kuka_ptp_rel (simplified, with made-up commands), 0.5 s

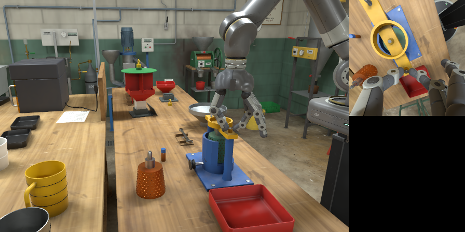R joints 56 28 63 115 -47 64 -138, 523 -32 201, 0 0 -100, -79 61 0, 10, tips 0 -19 176, 30 94 176, 0 15 178, -30 96 176. Torso joints 813. Camera 982 648 486, -35 -89 -30, -93 37 0

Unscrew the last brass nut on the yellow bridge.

PTP_REL {A1 -5.78, A2 -4.12, A3 -8.09, A4 -0.19, A5 6.81, A6 -2.39, A7 34.41}
GRIP(20.9)
SET_thumb({thumb_x 0.0, thumb_y -4.4, thumb_z 0.4})
SET_index({index_x 0.0, index_y 21.9, index_z -11.9})
SET_middle({middle_x 0.0, middle_y 5.6, middle_z 0.2})
SET_ring({ring_x 0.0, ring_y 17.9, ring_z -10.8})
